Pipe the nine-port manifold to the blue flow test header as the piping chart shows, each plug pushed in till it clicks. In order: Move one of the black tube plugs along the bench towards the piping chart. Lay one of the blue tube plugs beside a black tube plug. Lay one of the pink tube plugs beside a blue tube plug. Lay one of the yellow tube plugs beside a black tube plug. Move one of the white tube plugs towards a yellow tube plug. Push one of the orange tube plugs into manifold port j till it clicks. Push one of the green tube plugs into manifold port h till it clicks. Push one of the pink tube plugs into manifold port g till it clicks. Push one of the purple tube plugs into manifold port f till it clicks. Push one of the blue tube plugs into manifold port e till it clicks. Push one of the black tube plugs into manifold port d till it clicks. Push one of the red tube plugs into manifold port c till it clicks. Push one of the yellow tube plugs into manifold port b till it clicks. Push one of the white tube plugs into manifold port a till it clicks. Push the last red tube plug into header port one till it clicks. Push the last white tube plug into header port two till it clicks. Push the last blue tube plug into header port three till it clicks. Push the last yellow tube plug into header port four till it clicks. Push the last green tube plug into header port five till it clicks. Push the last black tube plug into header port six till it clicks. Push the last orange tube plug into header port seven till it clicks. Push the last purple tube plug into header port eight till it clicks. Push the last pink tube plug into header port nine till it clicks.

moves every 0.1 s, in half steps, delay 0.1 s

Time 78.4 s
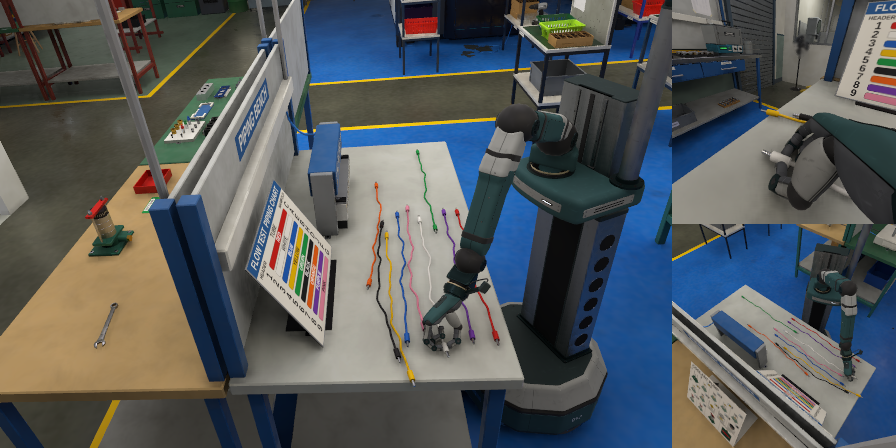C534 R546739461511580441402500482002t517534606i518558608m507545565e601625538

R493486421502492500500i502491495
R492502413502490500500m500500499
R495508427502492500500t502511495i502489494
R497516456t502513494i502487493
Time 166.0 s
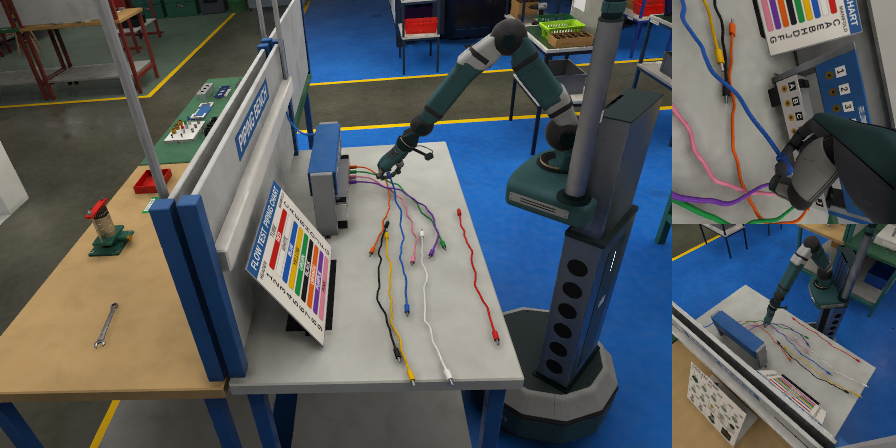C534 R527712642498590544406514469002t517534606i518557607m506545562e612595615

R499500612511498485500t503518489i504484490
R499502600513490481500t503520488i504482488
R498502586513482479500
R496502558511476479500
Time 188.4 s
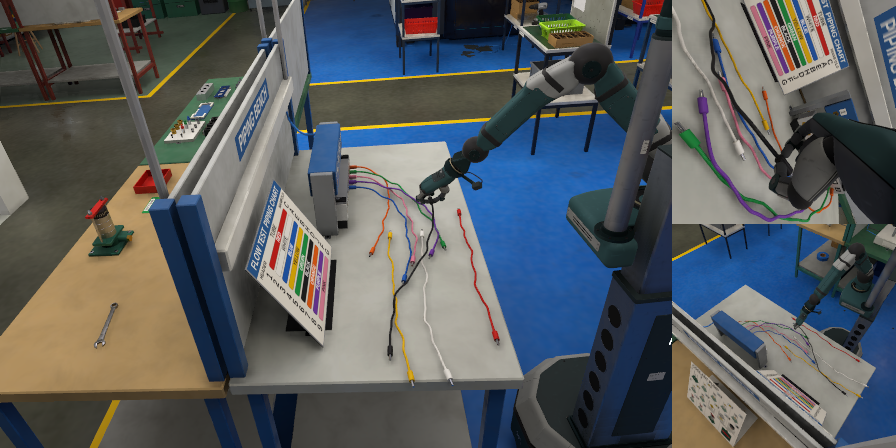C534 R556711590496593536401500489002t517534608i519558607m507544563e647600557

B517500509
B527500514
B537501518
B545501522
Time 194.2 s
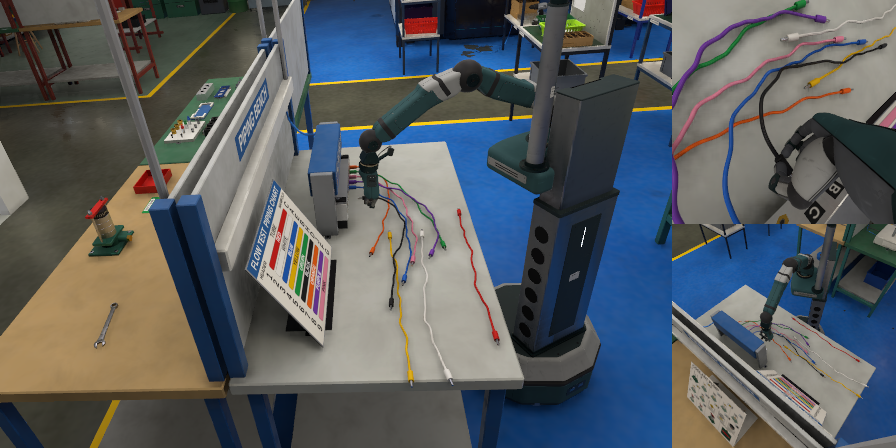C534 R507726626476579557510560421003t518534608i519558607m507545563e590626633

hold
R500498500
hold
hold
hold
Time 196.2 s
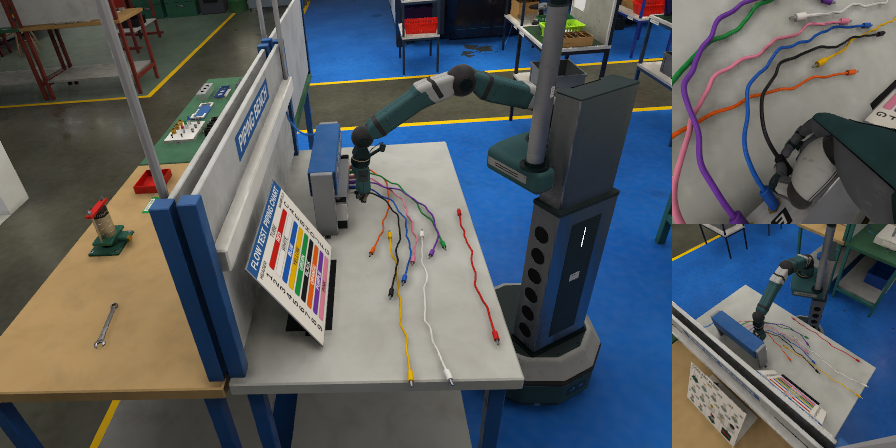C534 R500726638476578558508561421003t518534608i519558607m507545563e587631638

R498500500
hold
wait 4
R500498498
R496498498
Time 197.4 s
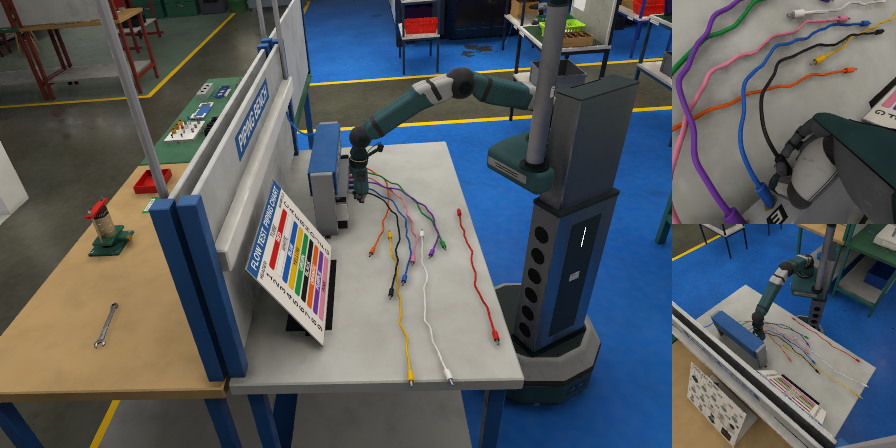C534 R498726637476578558508561421003t518534608i519558607m507545563e586633638

R490498499t501521485i503483489
R492498501
hold
hold
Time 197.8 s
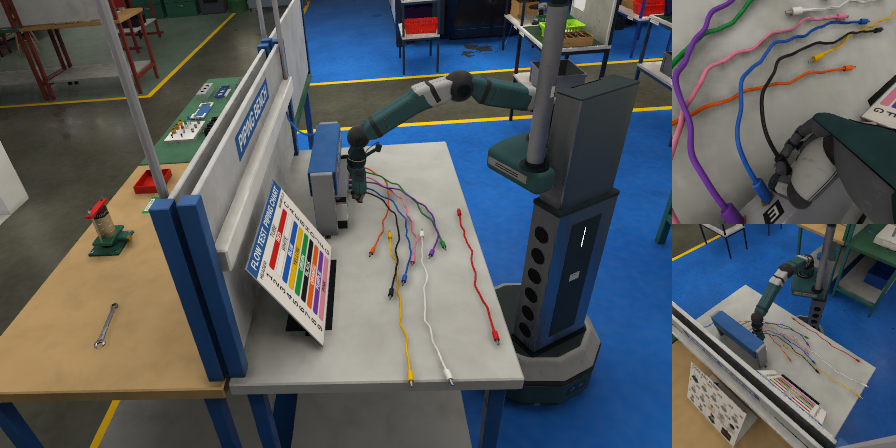C534 R496726637476578558508561421003t518534607i519558607m507545563e585635638

hold
hold
R494500500
R490498499
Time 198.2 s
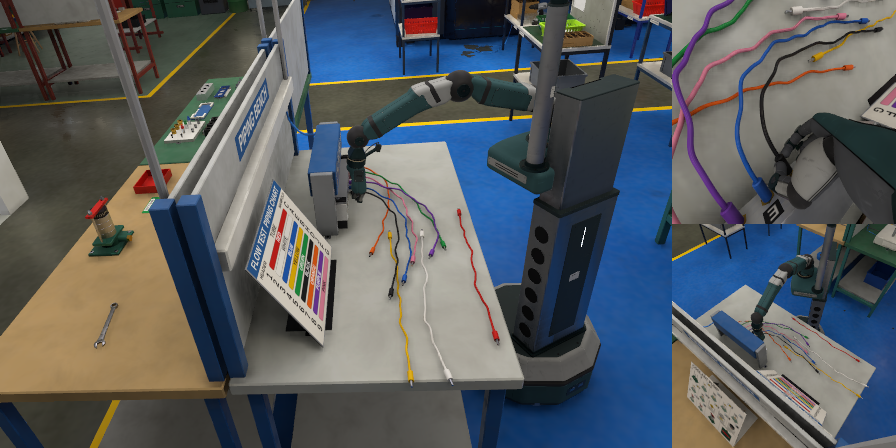C534 R496726637476578558508561421003t518534607i519558607m507545563e585635638

R488498499
R486498501
R484498501
R484498501500500502500
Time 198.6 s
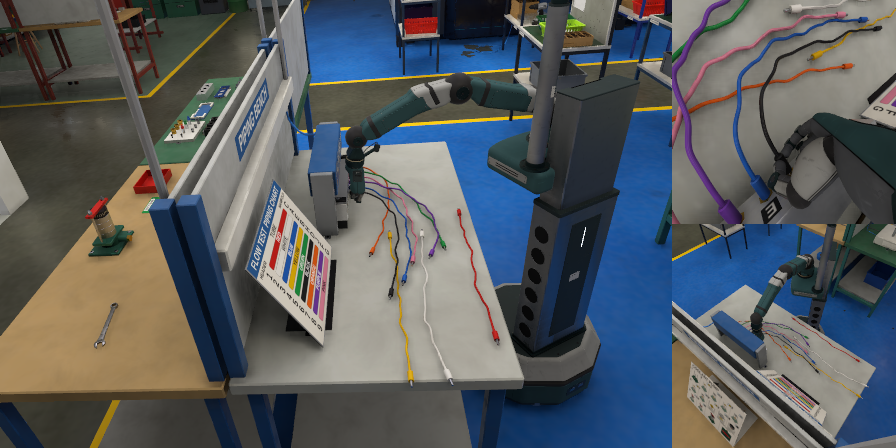C534 R495726637476578558508561421002t520535607i519558608m507545563e584638638

R482498501
R482498501
R484498501t498520487i503482488
hold
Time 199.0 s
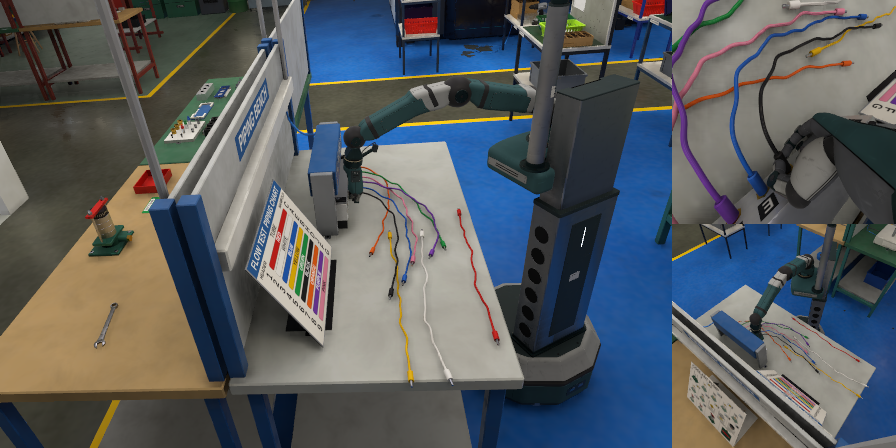C534 R493726637476578558508561421002t521535607i519558608m507545563e584640638

hold
R494496500t499518489i503483489
R498494498t498508496i501492496
R503480488t500499500i500501500
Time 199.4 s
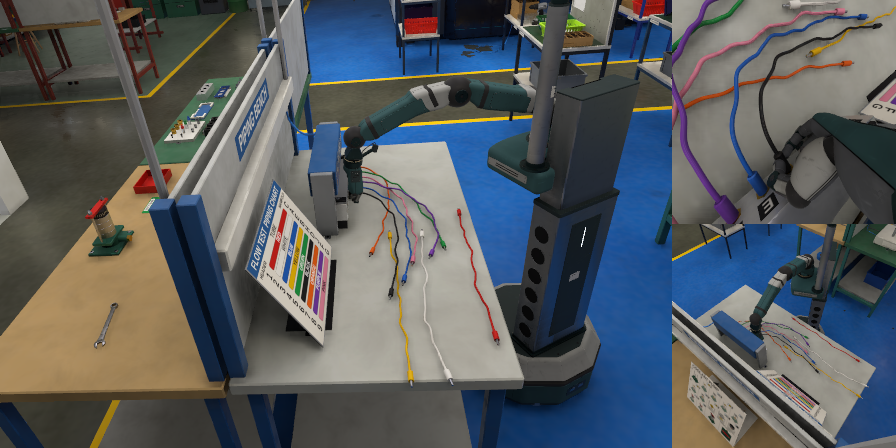C534 R493726637476578558508561421002t521535607i519558608m507545563e584639638

R512462477500498500500t500497500i500503500
R528436474500496500500t501495500i500504499
R543428481500498502500t499490501i499510500m500499504
R544444505497512508500t498492501i499508500m500498507
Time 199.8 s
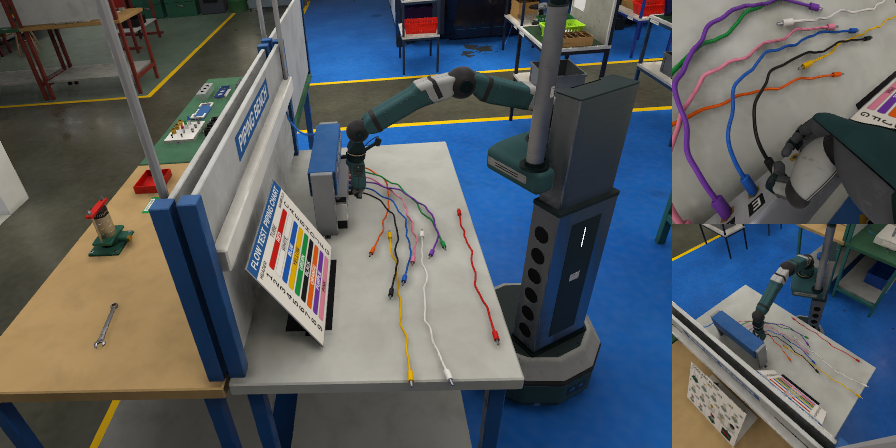C534 R498715633474578557509561421010t521530607i518563608m507545563e589627636

R542472525495526512500t497495500i499505500m500498507
R538492537493532514500t498499499m500499507
R534498538493534514500
R534498536491534513500t499500499m500501503
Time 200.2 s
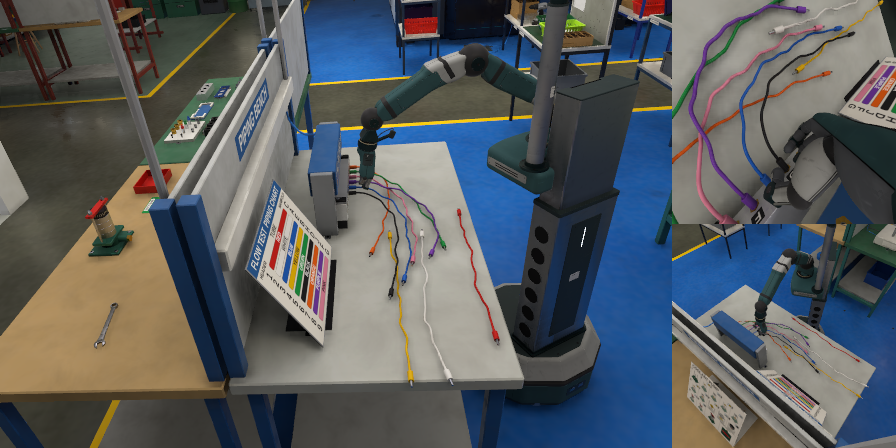C534 R506711639478578558486557419015t518525607i517568608m507543572e597613640

R534498536491532515500
R534500536491532515500m500500501
R534500534491532515500
R534498534489532515500
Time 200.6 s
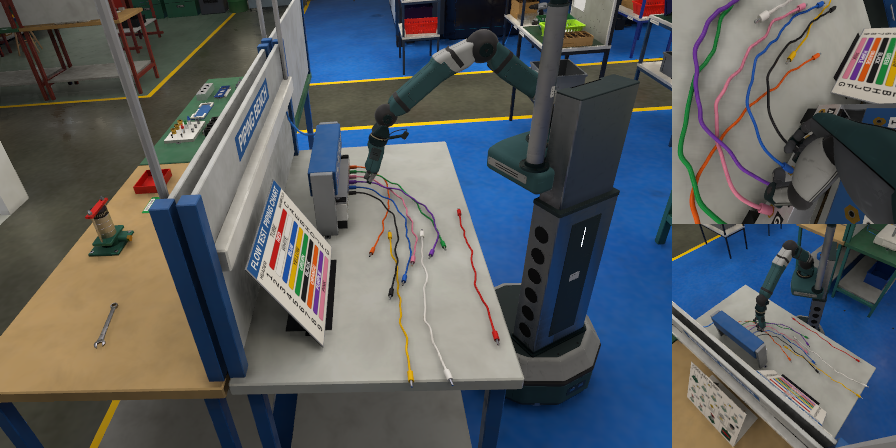C534 R513711647483580557461548421016t517525606i517568608m507543574e604605643

R534498534489532515500
R534498534489532515500
R536500532489530515500
R536500530487530515500
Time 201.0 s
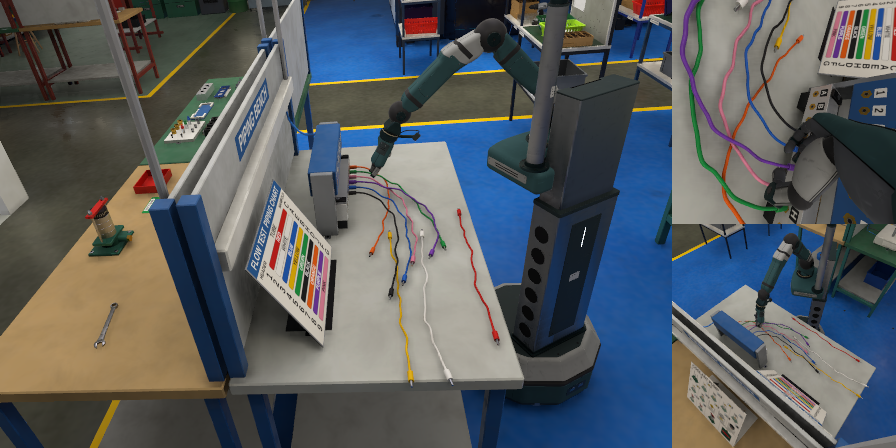C534 R521711653486583554439536429016t517525606i517568608m507543574e610599646

R536500532487532515500
R536498532487530515500
R538498531487530517500
R540500529487530517500
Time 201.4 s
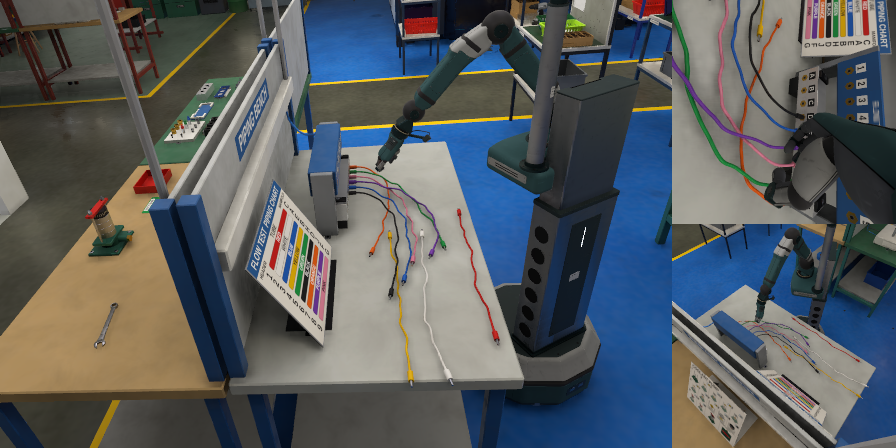C534 R528711659488587548421521442016t517525606i517568608m507543574e616595649

R538500531487528517500
R536500528487526515500
R532500524487524515500
R529500520489520513500
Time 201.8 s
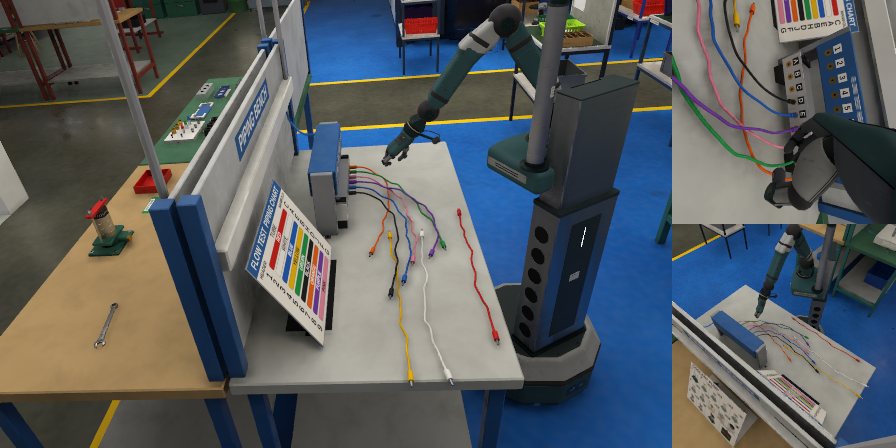C534 R536711664486590542410506457016t517525606i517568608m507543574e622591651

R523500516491516509500
R513500511
R504500506498504502500
hold
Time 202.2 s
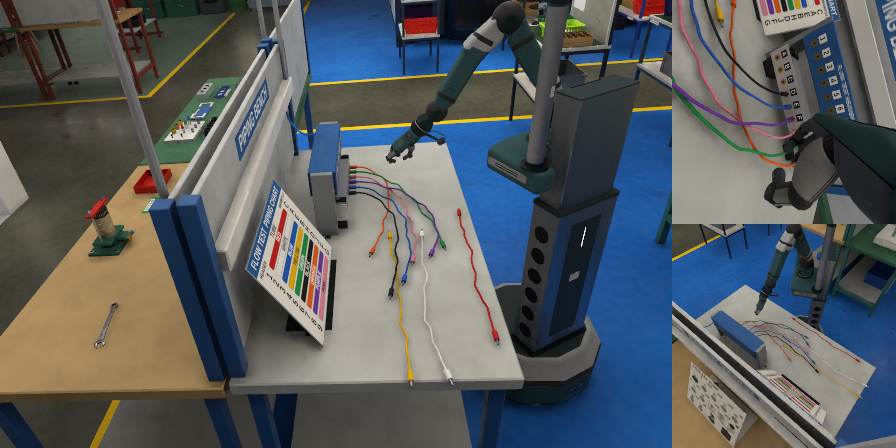C534 R539711666485591539407500464016t517525606i517568608m507543574e623591652

hold
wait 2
B498500498
B491500494
B481500488
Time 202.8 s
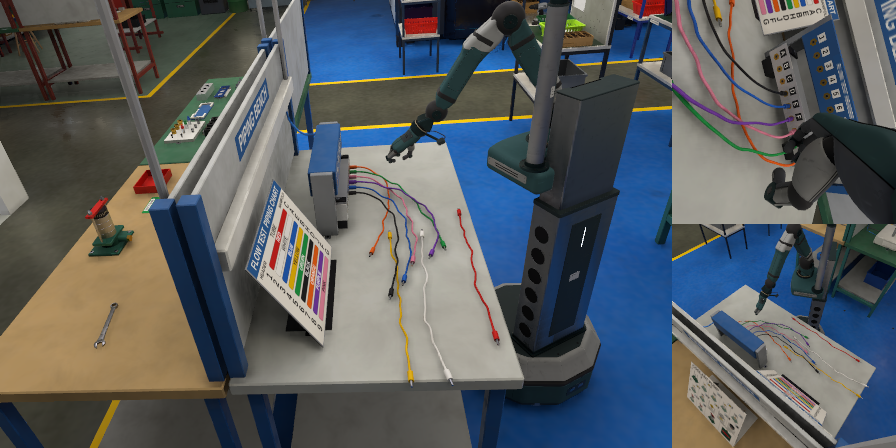C534 R539711667485591539406500465016t517525606i517568608m507543574e624591651

R502498496 B470500482
B461501476
R502498500 B453501470
B446502466
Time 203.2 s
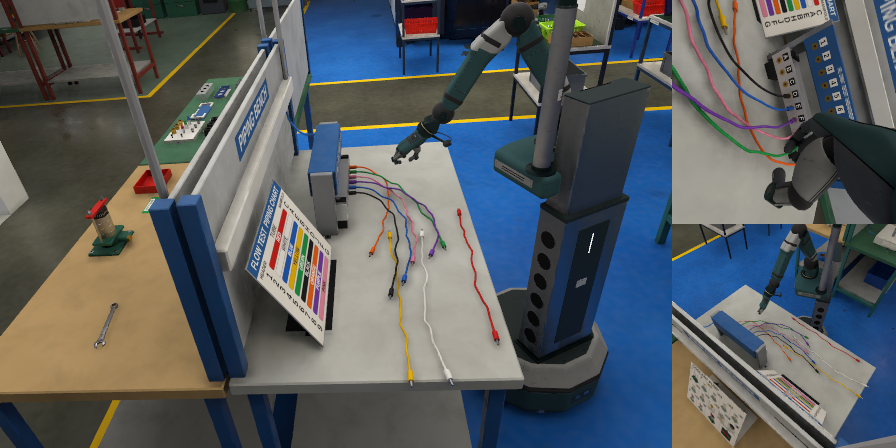C534 R547711661487591540405500470016t517525606i517568608m507543574e632591640

B439502463
B434503461
B430503459
B429503459
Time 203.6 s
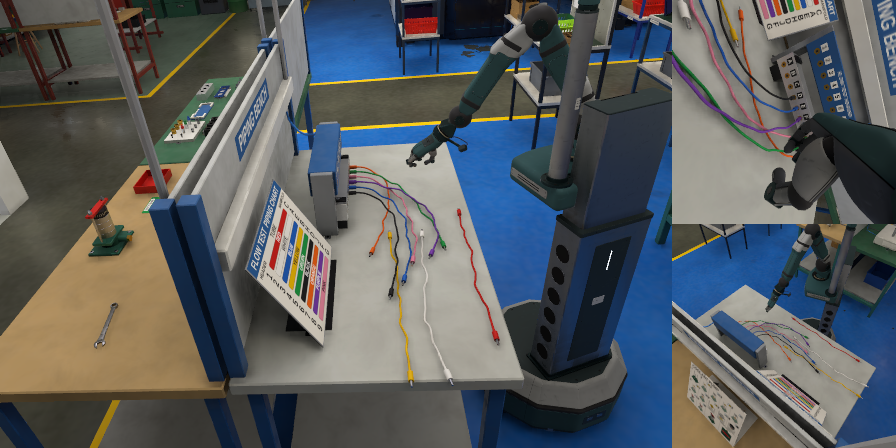C534 R561711651492591541402500481016t517525606i517568608m507543574e643590620

B429503460
B431503460
B434503461
B438502464
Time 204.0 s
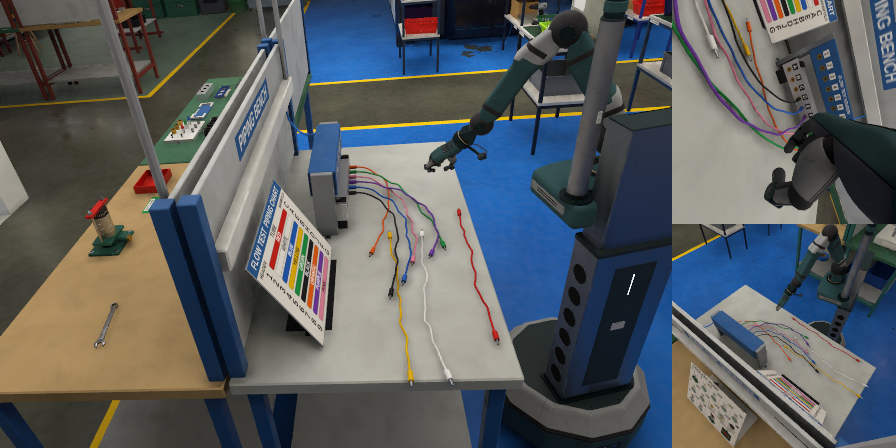C534 R575711637497591542400500493016t517525606i517568608m507543574e653590596

B443502468
B451502472
B459501476
B469501483
